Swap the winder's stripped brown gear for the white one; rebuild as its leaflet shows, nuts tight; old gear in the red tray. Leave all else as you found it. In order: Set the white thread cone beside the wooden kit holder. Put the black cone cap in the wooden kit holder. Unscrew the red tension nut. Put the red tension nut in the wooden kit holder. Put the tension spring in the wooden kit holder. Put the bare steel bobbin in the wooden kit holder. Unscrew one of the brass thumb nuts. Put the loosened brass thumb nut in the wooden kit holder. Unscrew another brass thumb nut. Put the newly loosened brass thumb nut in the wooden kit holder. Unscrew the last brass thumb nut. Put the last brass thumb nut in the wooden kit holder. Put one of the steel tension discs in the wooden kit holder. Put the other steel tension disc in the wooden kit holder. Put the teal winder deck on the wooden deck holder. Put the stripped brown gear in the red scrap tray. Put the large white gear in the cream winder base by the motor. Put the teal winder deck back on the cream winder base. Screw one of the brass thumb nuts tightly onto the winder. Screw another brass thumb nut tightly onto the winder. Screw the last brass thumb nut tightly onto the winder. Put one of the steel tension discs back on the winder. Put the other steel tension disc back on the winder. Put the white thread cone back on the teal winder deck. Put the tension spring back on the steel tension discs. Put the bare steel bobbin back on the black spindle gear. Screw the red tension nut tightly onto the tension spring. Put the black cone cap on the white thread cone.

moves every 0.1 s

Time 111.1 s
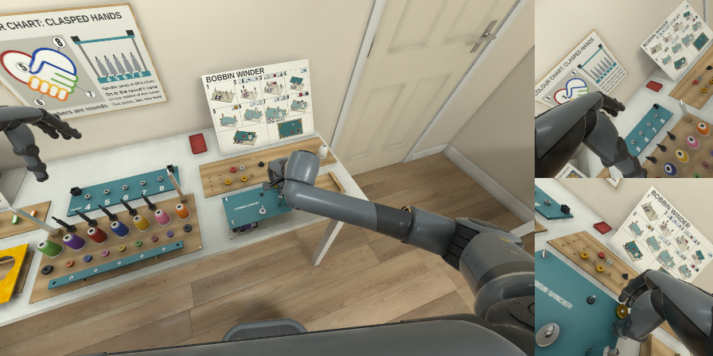C551 R508644356499600500466500594033t516521624i526571624m506572625r487540567e595596286 L392580327500600500511500401096t517513622i529394623m506393625r482393621e383588233 E495552

hold
Rt500506500i500496500m500495500
Rt500505500i500496500m500495500
Rt500505500i500496500m500495500
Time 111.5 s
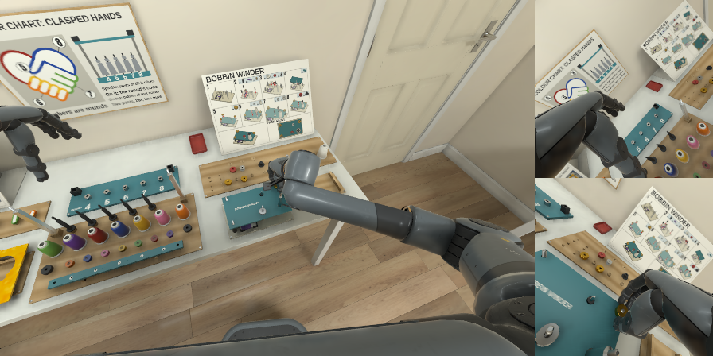C551 R508644356499600500466500594021t517529624i525566624m506566625r487540567e595596286 L392580327500600500511500401096t517513622i529394623m506393625r482393621e383588233 E495552

Rt500505500i500496501m500500499
Rt501509497i500497499m500495498
Rt503528489i499487496m500486494r500500498
Rt505536483i499482493m500480492r500500497
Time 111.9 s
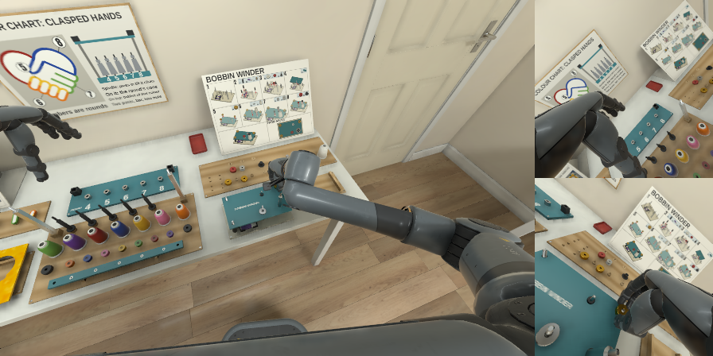C551 R508644356499600500466500594016t517532623i525565625m506565624r487540566e595596286 L392580327500600500511500401096t517513622i529394623m506393625r482393621e383588233 E495552

hold
R501499501500489500500i499482494r500500497
R501500501500471500500r500500497
R501500501500459500500t505538480i498480492m500479490
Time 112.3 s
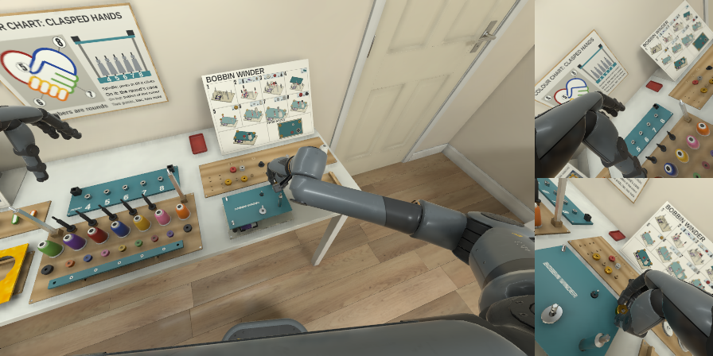C551 R508644356500600500441500581015t517533623i525564624m506564625r487540562e598592287 L392580327500600500511500401096t517513622i529394623m506393625r482393621e383588233 E495552

R502500501499454500500t506542476i498478491m500477488r500500497
R502501501499455500500t507546472i498475489m500475486
R502501502500457500500r500501497
R502500502500465500500i498476489
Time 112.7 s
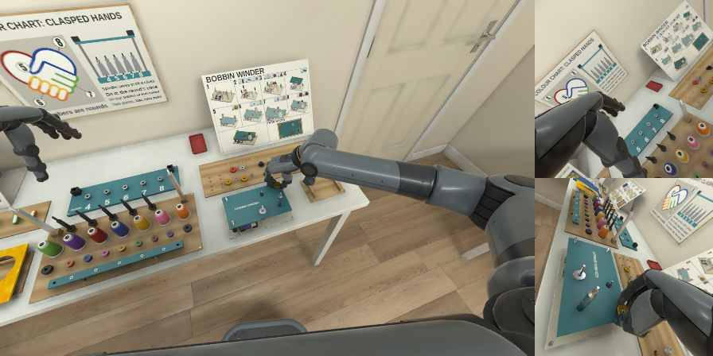C551 R508644357500600501404500528014t517533623i525564624m506564624r487541559e600577296 L392580327500600500511500401096t517513622i529394623m506393625r482393621e383588233 E495552

R501500502500481501500r500501498
hold
hold
R500500501r500501499
Rt504530487i499485495m500484493
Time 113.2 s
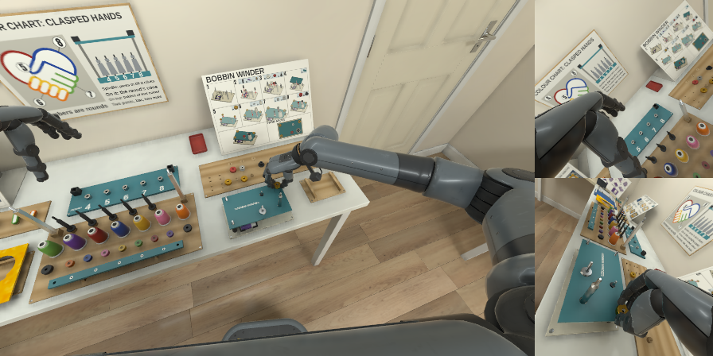C551 R508644357499600501402499518014t517533623i525563624m506564624r487542557e599575298 L392580327500600500511500401096t517513622i529394623m506393625r482393621e383588233 E495552

Rt501506498i500497499m500497499r500500501
Rt500499500i500501500m500501500r500499501
Rt500499500i500501500m500501500
Rt500499500i500501500m500502500
Rt500499500i500502500m500502500
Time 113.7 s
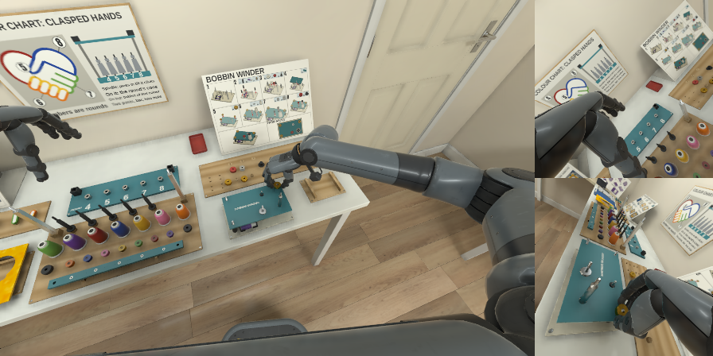C551 R508644357499600501402499518020t517530623i525566625m506566625r487542558e599575298 L392580327500600500511500401096t517513622i529394623m506393625r482393621e383588233 E495552

Rt500491500i501507500m500507500r500499502
Rt500489500i501510500m500508500r500499505
Rt500492500i501507500m500504500r500499506
Rt500498500i500501500r500500506
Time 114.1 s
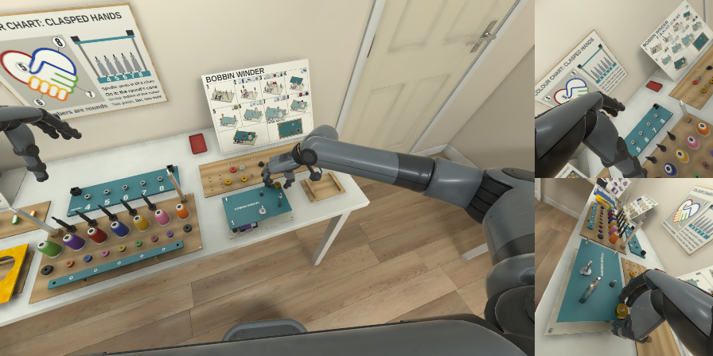C551 R508644357499600501402499518037t517520624i526575625m506574625r487540562e599575298 L392580327500600500511500401096t517513622i529394623m506393625r482393621e383588233 E495552

R500500500499507500500i500497500m500498500r500500504
R499500499499524499500m500499500e505523482
R500500498500539499500i500498500r500500501e505538472
R499499498501546500500r500500501
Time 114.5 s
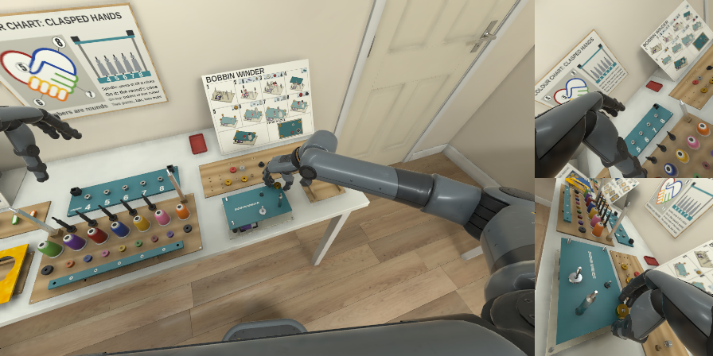C551 R508645356500600499413501548035t517521624i526573625m506572625r487540566e600584292 L392581327500600499511499401096t517513622i529394623m506393625r482393621e383588233 E495552

R498499499502547501500
R498499500502546500500
R498499503501539500500
R496500509501521500500
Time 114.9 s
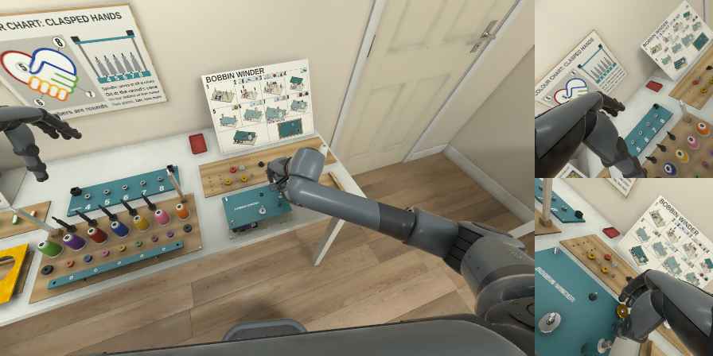C551 R508644357499600500461500592035t517521624i526572625m506572625r487540567e594598284 L392580327500600500511500401096t517513622i529394623m506393625r482393621e383588233 E495552

R499501513
R506500514500501499500
R508499515t500503500
R503500517t499506499
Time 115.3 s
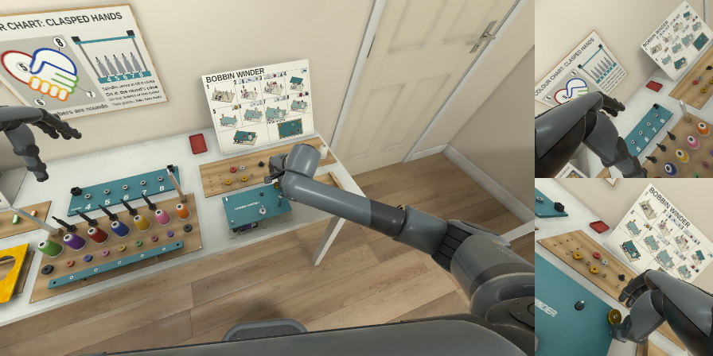C551 R509644362500600500466500594040t517515624i526572625m506572625r487540567e592598287 L392580327500600500511500401096t517513622i529394623m506393625r482393621e383588233 E495552

R495500516t500509499
R486500511t502510499
R481499503t504510499
R480499493t506508500
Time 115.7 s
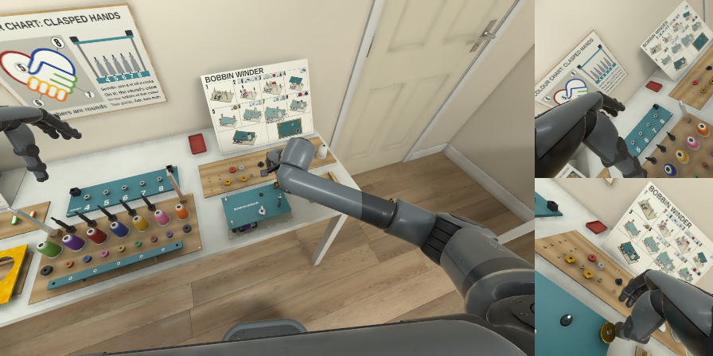C551 R505644367500600500466500594031t512525623i526572625m506572625r487540567e587598289 L391580327500600499511499401096t517513622i529394623m506393625r482393621e383588232 E495552

R485500485t507502500
R495501482t505497501 L499499498
R506500484t502495501 L501499499
R514500491t500493501
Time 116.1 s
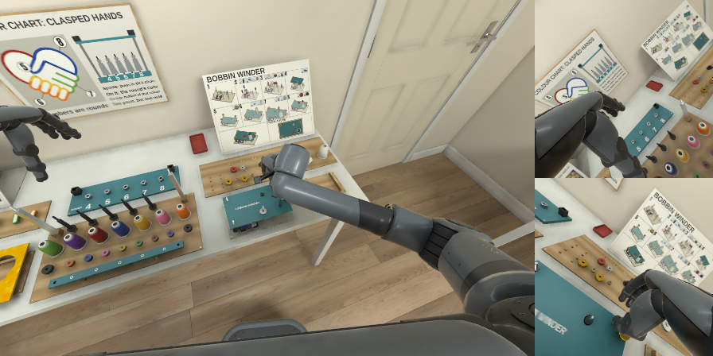C551 R503644361500600501466499594027t520528623i526572625m506572625r487540567e588600288 L392580327500600500511500401096t517513622i529394623m506393625r482393621e383588233 E495552

R517501499t498493501
R519501507t495492501 L501500501
R516500514t492495501
R507500518t492502500
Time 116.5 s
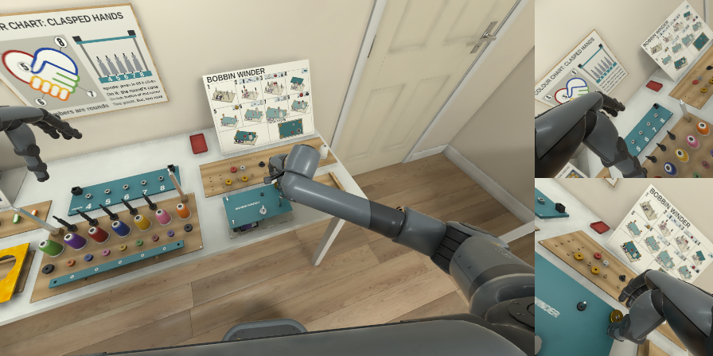C551 R509644362500600500466500594042t520514624i526572625m506572625r487540567e592599286 L392580328500600500511500401096t517513622i529394623m506393625r482393621e383588234 E495552

R496500518t494507499e493495511
R485500512t498508499
R481499503t501509499
R482499493t503506500 L498500498
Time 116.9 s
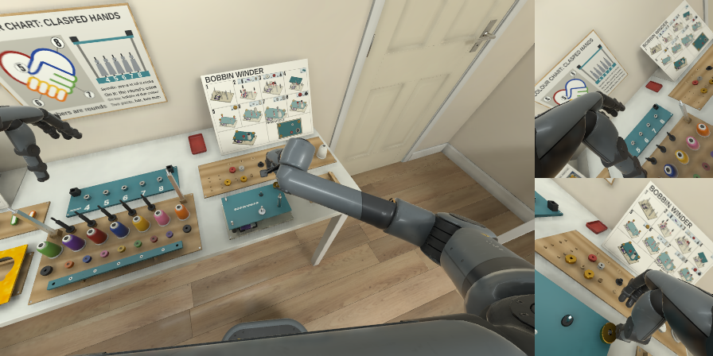C551 R506645366500600500466500594035t509520623i526572625m506572625r487540567e587598289 L392581327500600499511499401096t517513622i529394623m506393625r482393621e383588233 E495552

R484498486t508505500
R490498481 L499500498
R501499481t509493502
R512501487t505488503 L499499498
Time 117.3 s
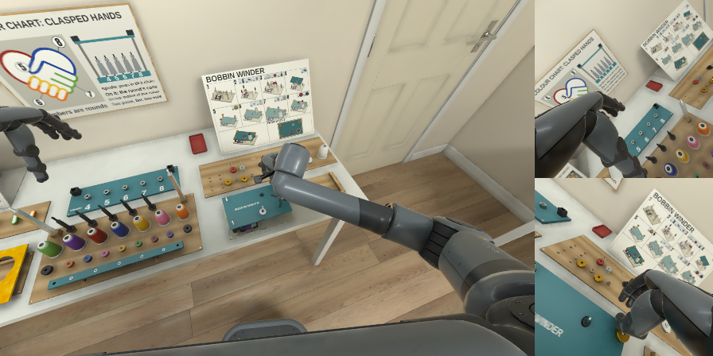C551 R503644361500600501466499594022t519534621i526572625m506572625r487540567e588600288 L392581327500600499511499401096t517513622i529394623m506393625r482393621e384588232 E495552

R519501496t502485503 L502498500
R520502506t498486502
R517502514t495489501 L503500502
R508501518
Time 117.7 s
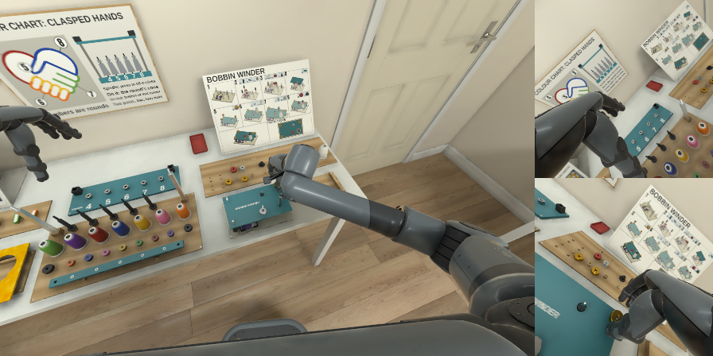C551 R509644362500600500466500594043t523512624i526572625m506572625r487540567e592599287 L392580328500600500511500401096t517513622i529394623m506393625r482393621e383588233 E495552

R497500517t494504499
R487499512t495509499
R481499504t497514499 L498500500
R480499495t503517500
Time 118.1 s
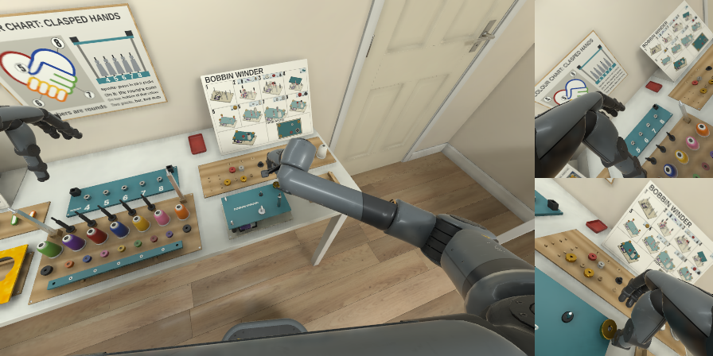C551 R507645366500600500466500594048t510508623i526572625m506572625r487540567e587599289 L392580328500600500511500401096t517513622i529394623m506393625r482393621e382588233 E495552

R481498488t509518500 L497501499
R486498483t514518500e501502497 L496501498
R492498483500500502500t517517500 L496501498
R498498487t520516500
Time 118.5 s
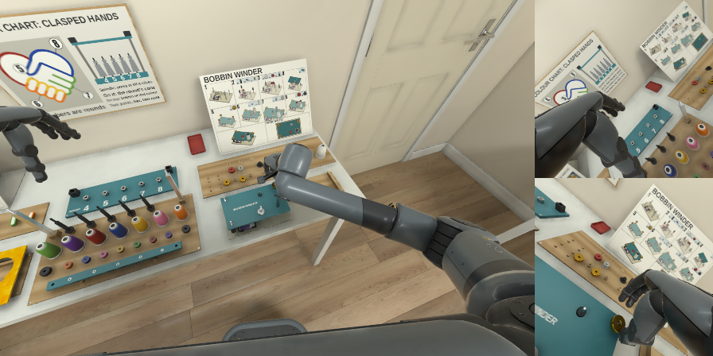C551 R504645361500600500465500594039t503516622i526572625m506572625r487540567e588599287 L391580327500600500511500401096t517513622i529394623m506393625r482393621e382588232 E495552

R504498496t520518499
R509499507t517518498
R510499515t511516497 L501501503
R505499520t505517497 L503501504
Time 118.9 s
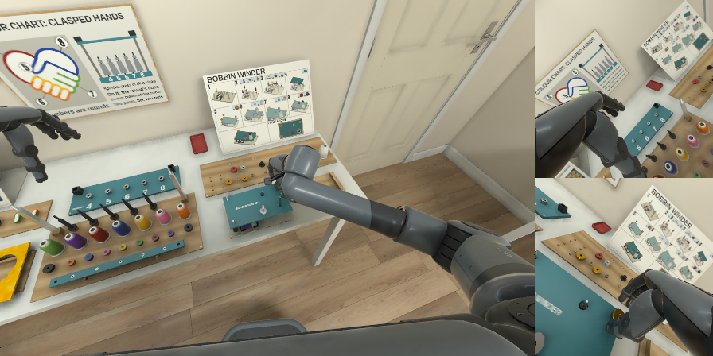C551 R509645362499600500465500594039t527517624i526572625m506572625r487540567e592598287 L391580327500600500511500401096t517513622i529394623m506393625r482393621e383588233 E495552

R498499521501501500500t499520496 L502501504
R490499518t496525496
R485499513t494531495 L499502505
R484499505t494537494 L499502505
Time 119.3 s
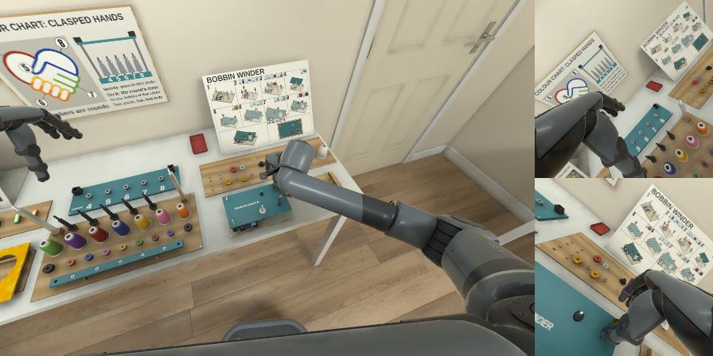C551 R504644365499600500465500594042t529514624i526572625m506572625r487540567e588599290 L392580328500600500511500401096t517513622i529394623m506393625r482393621e383588234 E495552

R492500498t492531493
R498500487t494500500
R507498484t495485504
R513499488t496481505
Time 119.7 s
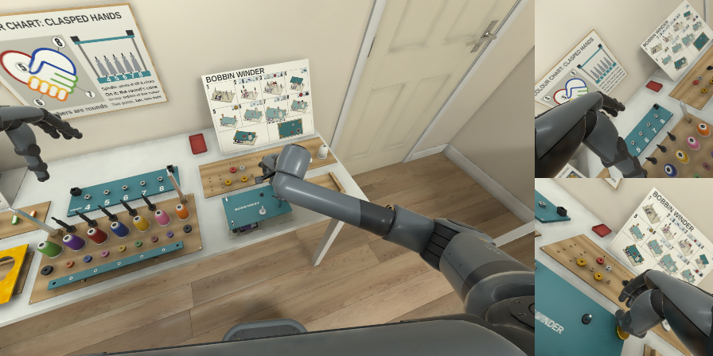C551 R503644361499600501466499594018t521538620i526572625m506572625r487540567e588600287 L392581328500600499511499401096t517513622i529394623m506393625r482393621e383588233 E495552

R516501498t496482504 L499500499
R519503507t493480504 L500500500
R519504513t489478503 L503499501
R516505516t488477503 L505498501
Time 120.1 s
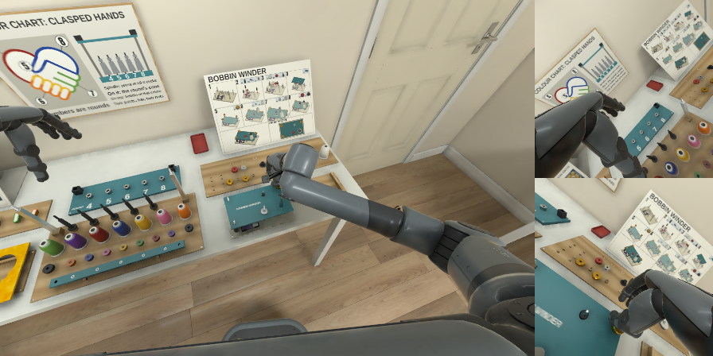C551 R507643362498600501466498594025t530530622i526572625m506572625r487540567e592599287 L392581328500600500511500401096t517513622i529394623m506393625r482393621e384588233 E495552

R510506517t484478502 L506498502
R503506513t480482501e494496509
R499507507t478487500
R497507498t478492499
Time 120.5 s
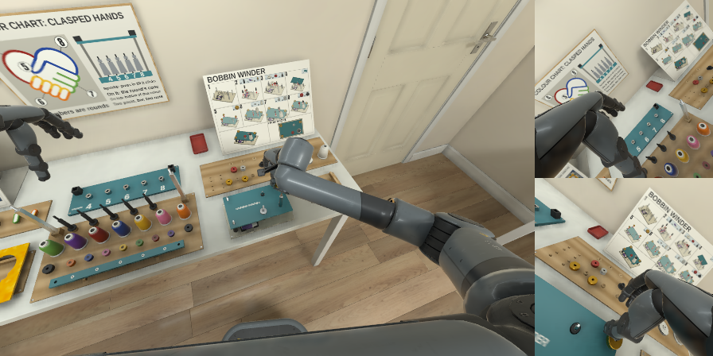C551 R503643366498600500467499594042t526514624i526572625m506572625r487540567e588598290 L392581328500600500511500401096t517513622i529394623m506393625r482393621e384588234 E495552

R499507491t479495498 L502500500
R504506486t480497497 L501499499
R511505486t484497498
R517502491t488500498
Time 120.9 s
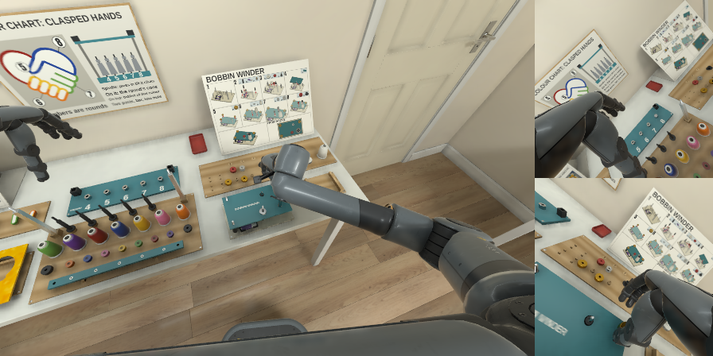C551 R503644360499600500467500594045t507511623i526572625m506572625r487540567e589600288 L392581327500600500511500401096t517513622i529394623m506393625r482393621e384588233 E495552

R516500495t496505499 L501499499
R509499492t509507501 L498500499
R503497490t514507502
R501498493t512506501
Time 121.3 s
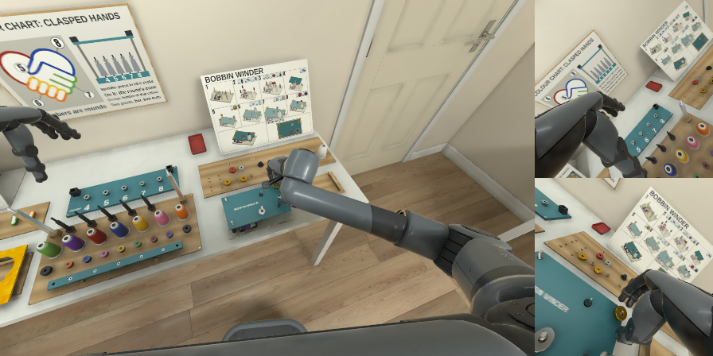C551 R507644357499600501466499594038t510518623i526572625m506572625r487540567e593599284 L391580327500600500511500401096t517513622i529394623m506393625r482393621e383588233 E495552

hold
hold
Rt501501500 L501500501
R501500500
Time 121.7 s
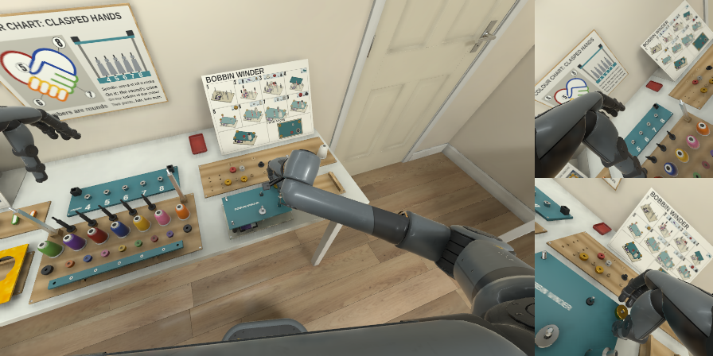C551 R508644356499600501466499594034t516521623i526572625m506572625r487540567e593599284 L391580327500600500511500401096t517513622i529394623m506393625r482393621e383588233 E495552

L501500501
hold
hold
R499502506 L500500500
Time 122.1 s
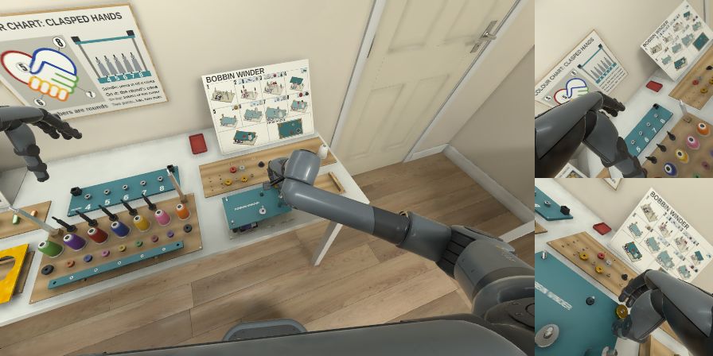C551 R508644356499600501466499594034t516521623i526572625m506572625r487540567e593599284 L392580327500600500511500401096t517513622i529394623m506393625r482393621e383588233 E495552

R498503512
R503502514
R508500514
R506500517t500505500
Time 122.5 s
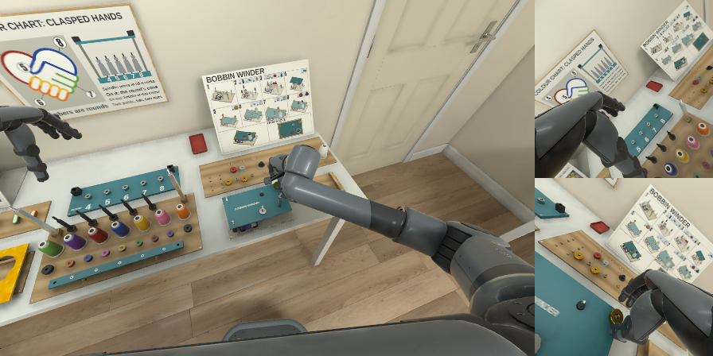C551 R509644362500600500466500594040t517516624i526572625m506572625r487540567e592599286 L392581328500600500511500401096t517513622i529394623m506393625r482393621e383588233 E495552

R498500518500500500500t500507500
R488500513t501509499
R482500505t503510499
R481500495t505508499
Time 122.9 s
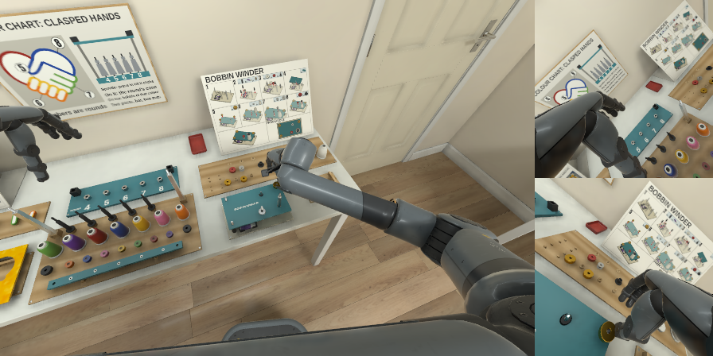C551 R506644367500600500466500594032t512523623i526572625m506572625r487540567e587598289 L391581327500600499511499401096t517513622i529394623m506393625r482393621e383588232 E495552

R484500487t507503500e496503501
R493500482t506497501 L499499498
R504500483t503494502 L500499499
R512501488t500493501
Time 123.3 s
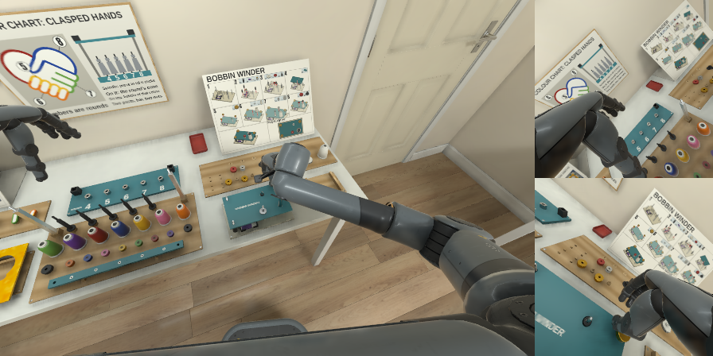C551 R503644361499600501466499594027t521529623i526572625m506572625r487540567e588599288 L392580327500600500511500401096t517513622i529394623m506393625r482393621e383588233 E495552

R517502495t498492501
R519501505t496493501 L502500501
R517501512t493495501
R509500518t492501500
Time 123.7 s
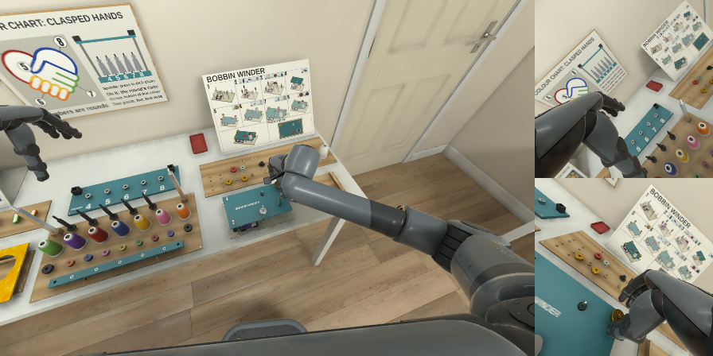C551 R509644362500600500466500594041t520514625i526572625m506572625r487540567e592598287 L392580328500600500511500401096t517513622i529394623m506393625r482393621e383588234 E495552

R499500518t494506499
R488500513t497508499 L499500500
R482499505t500507499 L498500499
R481498495t504507499
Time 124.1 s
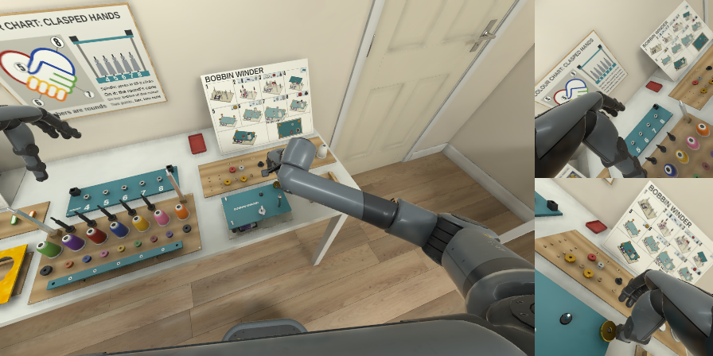C551 R506644367500600500466500594036t509520623i526572625m506572625r487540567e588598289 L392580327500600500511500401096t517513622i529394623m506393625r482393621e383588233 E495552

R483499487t508505500 L498500499
R489500482t509499501 L498500498
R500502480t508493502
R512502486t504489502
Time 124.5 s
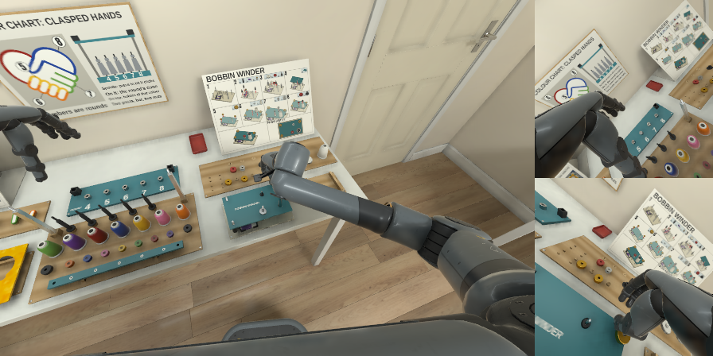C551 R502643361499600500465499594025t519531622i526572625m506572625r487540567e588600288 L391580327500600500511500401096t517513622i529394623m506393625r482393621e384588233 E495552

R519502494t501488502e516495492 L503499500
R519501504t498491501
R518502512t495494501 L502500502
R510501517t494500500
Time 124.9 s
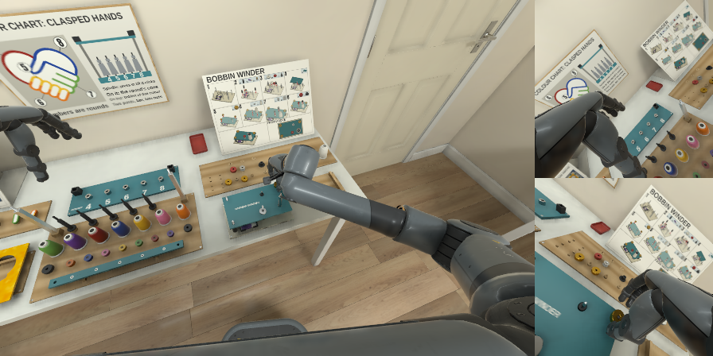C551 R509644362500600500466500594042t522514624i526572625m506572625r487540567e592598287 L392580327500600500511500401096t517513622i529394623m506393625r482393621e383588233 E495552

R499500518t494505500
R488500513t496508499
R482499506t499510499
R481499496t504512499
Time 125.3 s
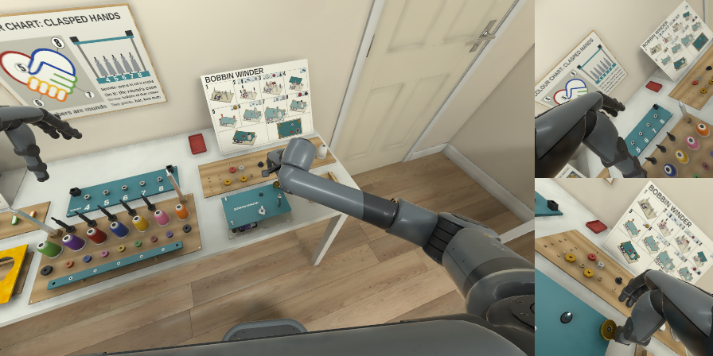C551 R506644367500600500466500594039t510517623i526572625m506572625r487540567e587598290 L392580327500600500511500401096t517513622i529394623m506393625r482393621e383588233 E495552

R483499488t507508500 L498500498
R488499482t511504501
R496499479t510496502 L498500497
R509502484t506491502
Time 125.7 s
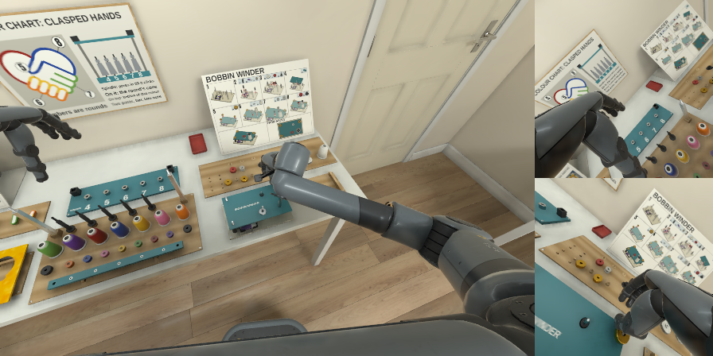C551 R503644361499600501465499594023t519533622i526572625m506572625r487540567e588599288 L392581327500600499511499401096t517513622i529394623m506393625r482393621e384588232 E495552

R519502493t502488502 L502499500
R521502504t499489502
R518502512t495491501 L503499503
R509501517
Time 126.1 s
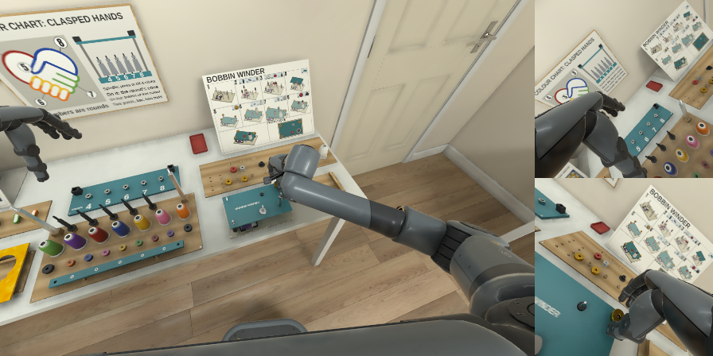C551 R509644362499600500466500594041t521514625i526572625m506572625r487540567e592599286 L392580328500600500511500401096t517513622i529394623m506393625r482393621e383588234 E495552

R498501517t496504499
R488500512t498506499 L498501500
R481499505t500508499
R480499495t503507500e490502506
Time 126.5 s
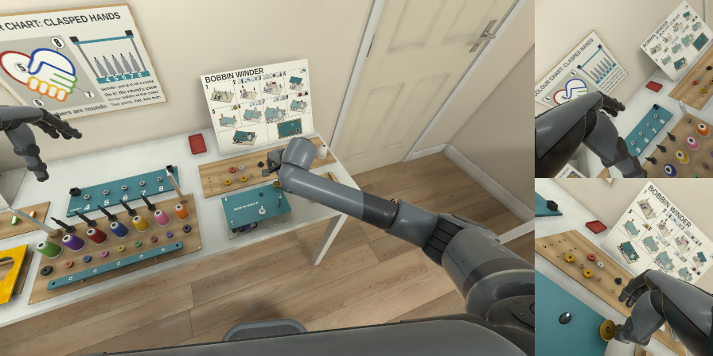C551 R506644367500600500466500594037t510519623i526572625m506572625r487540567e587598289 L392580327500600499511500401096t517513622i529394623m506393625r482393621e383588233 E495552

R482500487t507505500 L498500498
R490501481t508498501
R501502481t506493502
R513502487t502492502 L502499499
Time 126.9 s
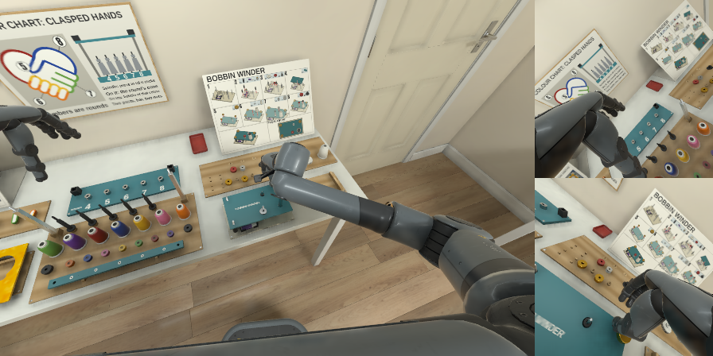C551 R503644361500600500466500594030t519526623i526572625m506572625r487540567e588599289 L392580327500600500511500401096t517513622i529394623m506393625r482393621e384588233 E495552

R519501495t500494501
R518501505
R514501512t497500500 L500501502
R505500516t497503500
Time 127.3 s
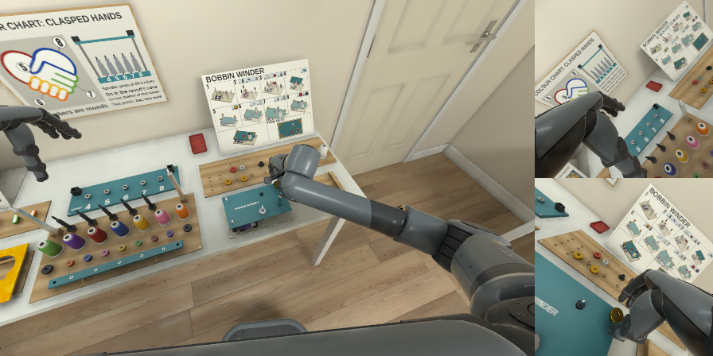C551 R509644362500600500466500594040t519516624i526572625m506572625r487540567e592598286 L392580327500600500511500401096t517513622i529394623m506393625r482393621e383588233 E495552

R495500517t498506499 L499500501
R487500512t500507499
R482499504t502507499
R482499495t504505500
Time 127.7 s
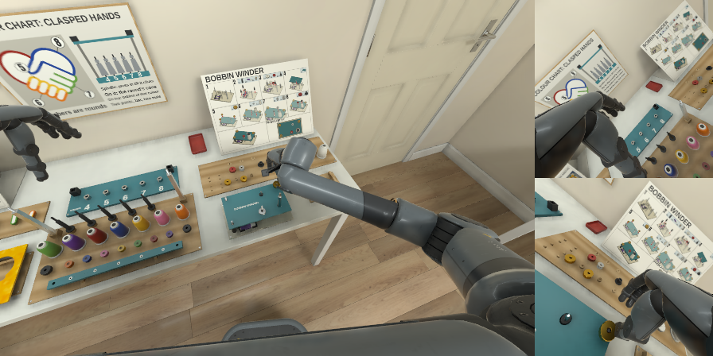C551 R506644367500600500466500594032t512523623i526572625m506572625r487540567e587598289 L391580327500600499511499401096t517513622i529394623m506393625r482393621e383588233 E495552

R483500487 L498500498
R491501482t505496501
R503501482t502493501 L501500499
R513500489t500493501e514497492
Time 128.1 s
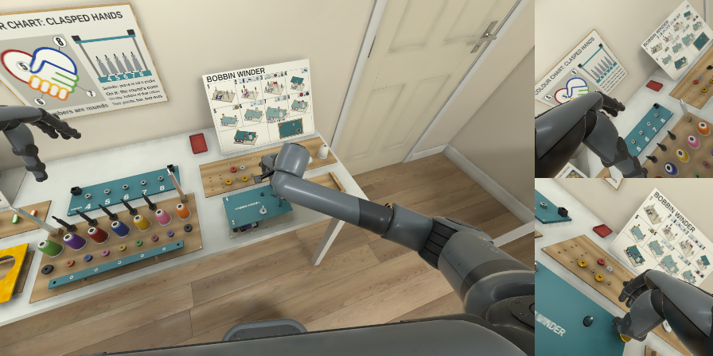C551 R503644361500600500466500594030t519525623i526572625m506572625r487540567e588600288 L392580327500600500511500401096t517513622i529394623m506393625r482393621e384588233 E495552

R516500495t499495501
R513499493t498497500
R508498490t497500500
R502498493t498501500
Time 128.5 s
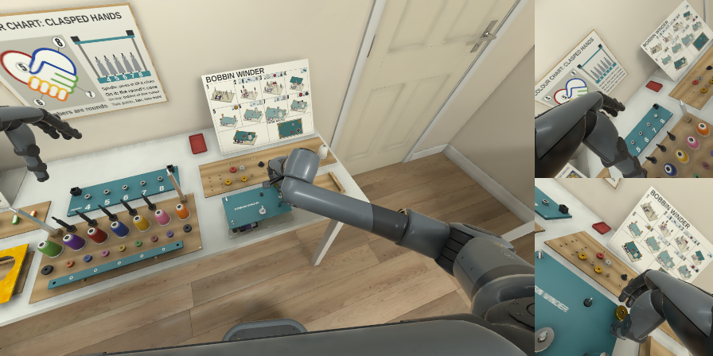C551 R508644357499600500466499594036t518520624i526572625m506572625r487540567e593599284 L392581327500600500511500401096t517513622i529394623m506393625r482393621e383588233 E495552

R500499497t499502500
hold
hold
hold
Rt500506500i500495500m500495500
